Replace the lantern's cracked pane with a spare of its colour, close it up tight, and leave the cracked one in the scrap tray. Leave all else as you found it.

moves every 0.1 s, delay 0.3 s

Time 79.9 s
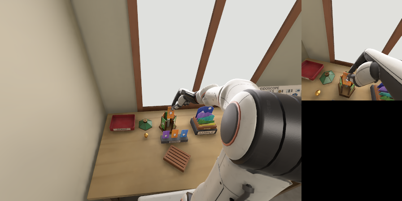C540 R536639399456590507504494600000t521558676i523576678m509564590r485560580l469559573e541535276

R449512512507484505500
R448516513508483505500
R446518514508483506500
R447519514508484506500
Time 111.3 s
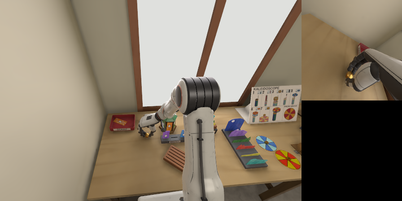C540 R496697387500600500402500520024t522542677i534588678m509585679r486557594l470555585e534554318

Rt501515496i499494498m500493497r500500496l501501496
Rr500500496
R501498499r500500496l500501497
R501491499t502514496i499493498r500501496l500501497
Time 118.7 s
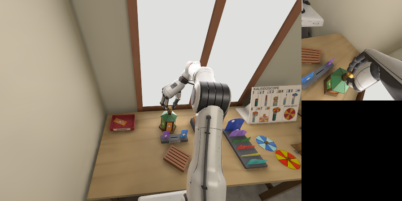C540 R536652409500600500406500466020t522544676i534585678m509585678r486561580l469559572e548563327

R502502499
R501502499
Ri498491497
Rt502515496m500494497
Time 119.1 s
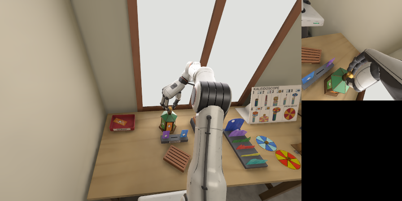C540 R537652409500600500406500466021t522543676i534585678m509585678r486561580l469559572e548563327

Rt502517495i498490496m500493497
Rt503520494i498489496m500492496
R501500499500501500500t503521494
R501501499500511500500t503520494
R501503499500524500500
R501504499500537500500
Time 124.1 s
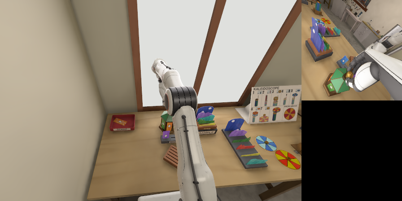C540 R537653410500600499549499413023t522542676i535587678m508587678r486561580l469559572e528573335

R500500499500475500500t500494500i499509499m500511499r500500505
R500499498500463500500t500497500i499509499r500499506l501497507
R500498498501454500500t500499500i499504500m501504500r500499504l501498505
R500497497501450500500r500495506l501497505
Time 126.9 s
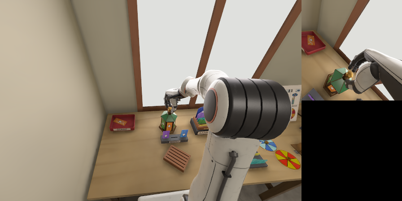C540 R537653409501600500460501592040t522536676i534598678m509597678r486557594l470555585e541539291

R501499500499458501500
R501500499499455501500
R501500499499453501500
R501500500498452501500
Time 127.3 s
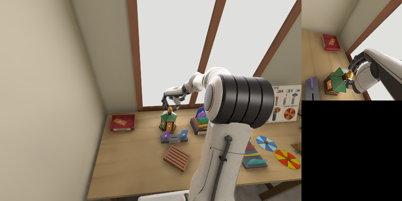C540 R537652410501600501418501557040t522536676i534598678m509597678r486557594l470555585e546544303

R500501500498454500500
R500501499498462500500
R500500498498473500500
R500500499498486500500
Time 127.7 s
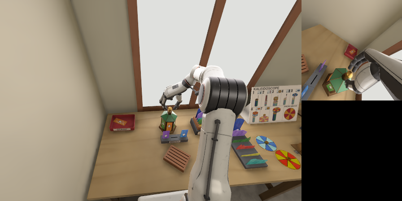C540 R537652410500600502401500490040t522536676i534598678m509597678r486557594l470556585e549557321

hold
hold
hold
hold
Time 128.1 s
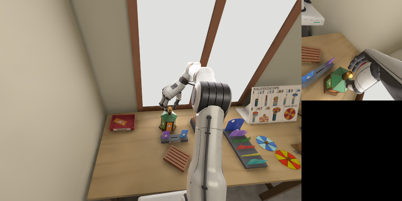C540 R537653410499600501406500465040t522536676i534598678m509597678r486557594l470556585e549563327

hold
R500500498
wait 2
R501499499500501500500m500499500
R501499499500502499500t500505500i500494500m500493500
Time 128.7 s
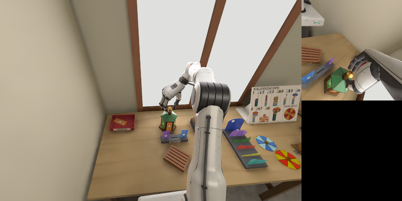C540 R537653410500600500406500465040t522536676i534598678m509597678r486557594l470556585e549564327

R500499498500502500500t500510500i500489500m500488500
R499499498500504500500t500510500i500489500m500488500
R501500499500513500500t500509500i500495500m500495500
R501501499500524500500t500499500i499500500
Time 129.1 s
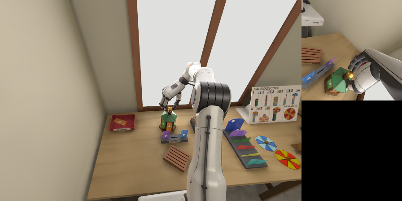C540 R537653410500600500406500467034t522539676i534594678m509593678r486557594l470556585e549563327

R501503499501536500500t500506498i499497499m499495498r500501498l500500498
R501504498501546500500t501514495i499492497m499491496r500500496l501500496
R501502498501550500500t502521493i499489496m499489495r500500496l501501496
R501502498501549500500r500500496l501501496
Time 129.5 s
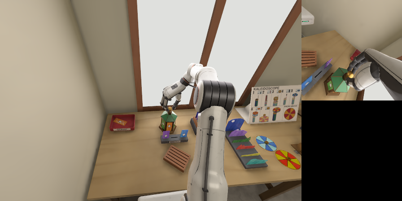C540 R537653409500600499400500493024t521543677i534589678m509588679r486557594l470556585e549556319

R501501497501546500500i498490497m500490496r500500496l501501496
R500501497502543499500t502520494r499500496
R500501497502537499500r499501496l500501497
R500501497501530499500r500501496l500501497
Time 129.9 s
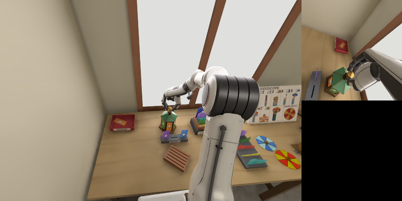C540 R537654410500600498421501561020t521545676i534587677m508586677r486557589l470557579e546544302

R500502497500526499500
R500502497500522499500r500501496l500501497
R500502497500520499500
R500502497500517499500
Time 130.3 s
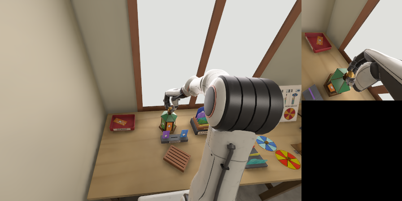C540 R537654409499600499466501594020t522545676i534587677m509586678r486558583l470558575e541539291

R499502497500515499500r499502499l500501499
R500502497500515499500
R500502497499514499500
R500502498499513499500r500502499
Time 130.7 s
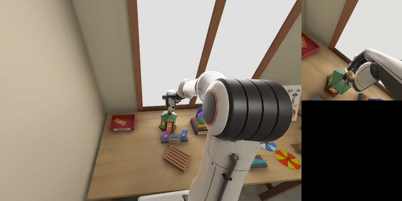C540 R537654409499600500490500599020t522545676i534587677m509586678r486558580l469559573e539537287

R500502498499514499500
R499502497499515499500
R500503497499516499500
R500503498499519500500
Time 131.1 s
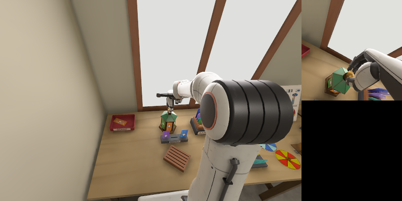C540 R537654409500600500514500599020t522545676i534587677m509586678r486561579l469560572e537537286

R499503498499523500500
R499503498499528499500
R499503498499534499500
R499503498499541499500
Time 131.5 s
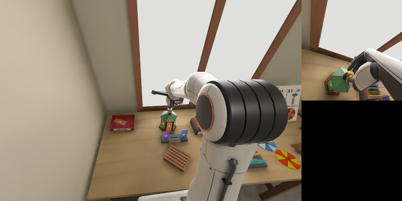C540 R537654409499600500537501593020t522545676i534587677m509586678r486561579l469560572e535538288

R499503498499546499500
R498503499498547499500
R498503499498548500500
R499503499498548500500
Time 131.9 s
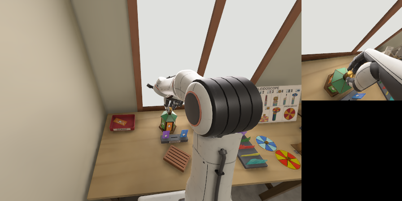C540 R537653410499600501585500552020t522545676i534587677m509586678r486561579l469560572e530541297

R499503499498550500500
R499503500498551500500
R499503500498552501500
R499503500499552501500
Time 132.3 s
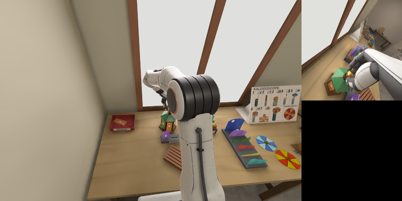C540 R537653410500600501598500482020t522545676i534587677m509586678r486561579l469560572e525553315

R499503500499544501500
R499503500499533502500
R499503500499519502500
R499503499500507501500
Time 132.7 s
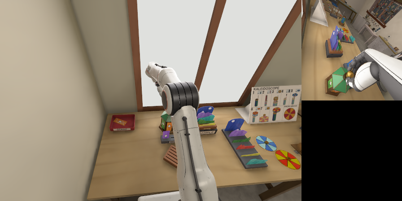C540 R537653410502600501566499425020t522545676i534587677m509586678r486561579l469560572e526569332

hold
Rt500519494i498489497
Rt500517495i498491497m500491497
R499501499t500507498i499496499m500496499
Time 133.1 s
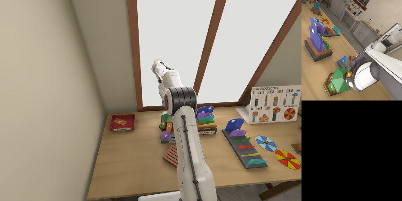C540 R537654410501600500546500411020t522545676i534587677m509586678r486561579l469560572e528573335

R499499499499498501500t500499500i500501500m500501500
R499498499t500499500i500501500
R499498499500498500500t500499500i500502500m500502500
R499498499501497500500t500498500i500502500m500502500
R500498499501495500500t500495500i500504500m500505500r500500501l500500501
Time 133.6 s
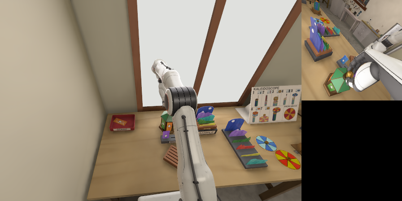C540 R537653410500600499547499412023t522544676i534589678m509587678r486561579l469560572e528573335

R501498499500487500500t499494501i500506500m500509500r500499502l500500504
R500499499500477500500m500507500r500497508l500498505
R500499498500465500500t499497500r500498505l501497508
R500498497500455500500r500498509l501498505
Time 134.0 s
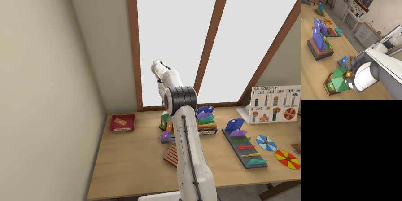C540 R537653410500600500556500417033t522539676i534594678m509593678r486561581l468560573e527571333

R500498497501450500500t500499500r500499507l501500504
R500498498501449499500r500499506l501500502
R501498498501449499500l500500502
R501497498501450500500l500499502
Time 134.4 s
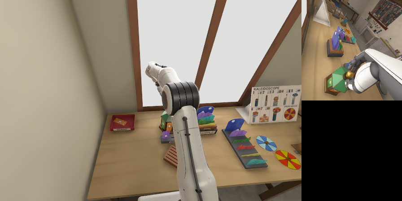C540 R536653409499600499590500457039t521536676i534597678m509597678r486558589l469557581e524557320

R501498498501452500500r500500501
R501498498502453500500l501499501
R502498498502455500500l501499501
R502498498502457501500
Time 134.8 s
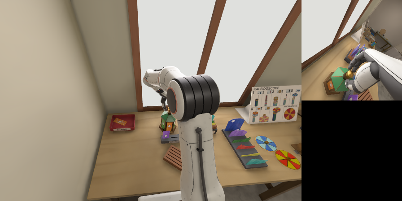C540 R536653409500600498595501532040t521536677i534597678m509597678r486557593l469556583e528544301

R502498499501462501500
R502498499501469501500
R502498499501475501500
R503498499501479500500
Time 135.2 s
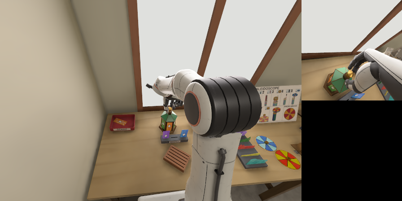C540 R536653409500600498550501587040t521536677i534597678m509597678r486557594l470555584e534538289

R502498500501482500500
R501499500501484501500
R502499499501485501500
R502499499501486501500
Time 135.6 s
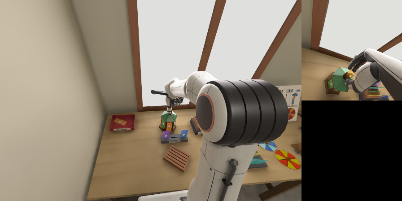C540 R536653409501600499518501598040t521536677i534597678m509597678r486557594l470555584e537537286

R501499500500486501500
R501499500500485501500
R501499499500484501500
R501499500500483501500
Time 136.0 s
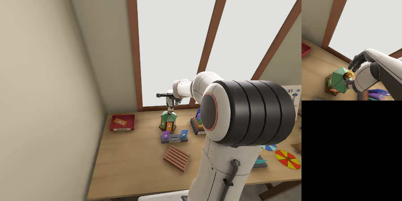C540 R537653409501600500498500600040t521536677i534597678m509597678r486557594l470555584e538537286

R500499500500482501500
R501499500500478501500
R501499500501474501500
R501499500500470501500
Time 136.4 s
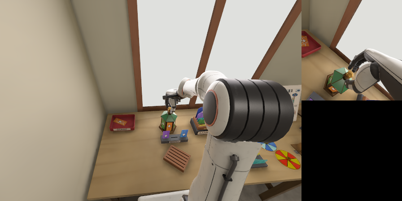C540 R537653409501600499470501596040t521536677i534597678m509597678r486557594l470555584e540538289

R501499499500466501500
R501500500500461501500
R501500500499456501500
R501500500499454500500
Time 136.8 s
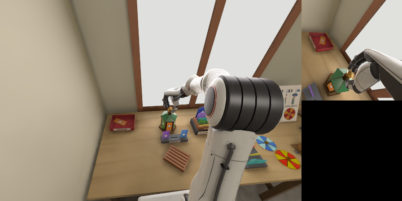C540 R537653409501600501432500573040t521536677i534597678m509597678r486557594l470555584e544542298

R501500499499452500500
R501501499498453500500
R501501499497460500500
R500501499497469500500
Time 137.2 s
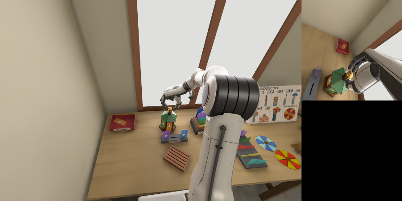C540 R537652410500600502401500512040t521536677i534597678m509597678r486557594l470555584e549552315

R500500498498482499500
R501500498498494499500
hold
hold
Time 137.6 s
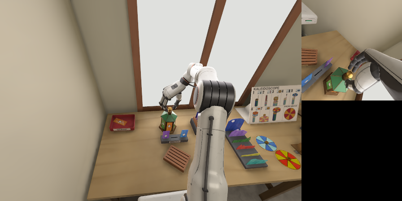C540 R537653410500600501406500466040t521536677i534597678m509597678r486557594l470555584e549563326

Rt500502500i500498500m500497500
R500500499500502500500t500508500i500492500m500492500
R500499499500503500500t500512500i500488500m500488500
R501499499500504500500t500508500i500492500m500494500
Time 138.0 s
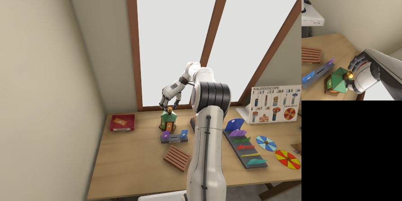C540 R537653410500600500406500465040t521536677i534597678m509597678r486557594l470555584e549564327

R501500499500513500500t500505499i499498499m500498499r500500499l500500499
R501502498500525500500t501512496i498496498m499495497r500500496l501501497
R501503498500537500500t502520493i498492496m499491495l501501496
R500503498501545500500r500500496l501501496
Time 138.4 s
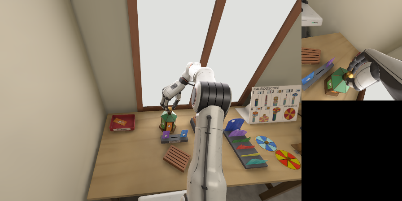C540 R537653410500600499403500475023t521544677i534588678m509589678r486557594l470555584e549562325

R500503498501548500500t502520494i499490497m500490496r500500496l501501496
R500502498501548500500m500491497r500500496
R499502498501545499500r500501496l500501497
R499502498502542499500r500501496l500501497
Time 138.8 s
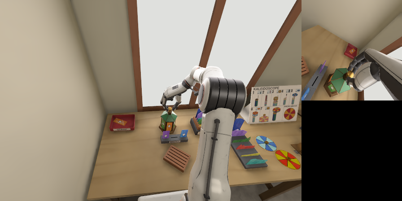C540 R537654410500600498404501529020t521546676i534588677m508587677r486557589l470557580e548549311

R499502498502537499500
R499503498501530499500t503520494r499501496l500501497
R499503498500525499500
R500503498500522499500
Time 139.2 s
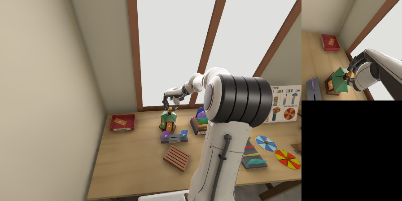C540 R537654409500600499443501582020t521546676i534587677m509587677r487558584l470558576e543540295

R500503498500519499500r500502498l500501498
R500503498500517499500
R499504498500516499500
R499504498500515499500
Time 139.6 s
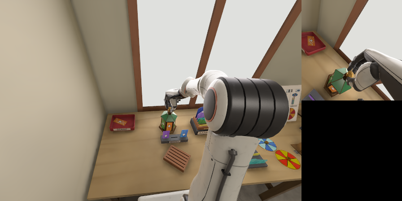C540 R537654409499600499477501597020t521546676i534588677m509587677r486559581l469559573e540538289

R500504498500514499500
R500504498499514499500
R500504498499514499500
R500504498499515499500
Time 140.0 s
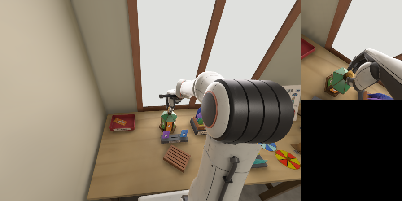C540 R537653409499600500500500600020t521546676i534587677m509587677r486560580l469560572e538537287

R500504498499516499500
R500504498499518499500
R500504498499523499500
R499504498499527499500
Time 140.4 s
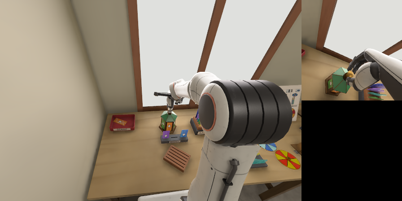C540 R537653409499600500525500597020t521546676i534588677m509587677r486560580l469560572e536537286

R499504499499534499500
R499504499499540499500
R499504499499544499500
R499504499499547499500
